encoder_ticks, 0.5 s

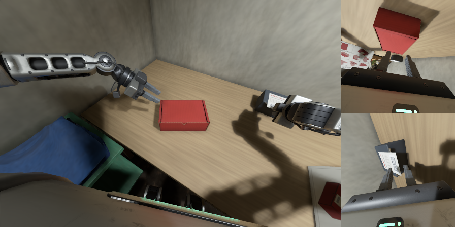R joints 94 70 -122 112 -157 56 8, 513 -393 96, 70 -30 -65, -60 26 -76, 30. L joints 90 60 -105 106 -54 40 -57, 449 133 146, 13 -73 -67, 98 18 0, 40. Torso joints 410. Base. Head 10 52. Camera 114 14 477, 61 11 -79, 18 -98 0
3119,2842,662,3322,263,2688,2138,30,3069,2736,857,3252,1431,2505,1404,40,410,0,0,2048,2165,2639

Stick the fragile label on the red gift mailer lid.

3112,2812,672,3248,290,2644,2115,30,3069,2736,857,3253,1431,2505,1405,40,410,0,0,2048,2166,2639
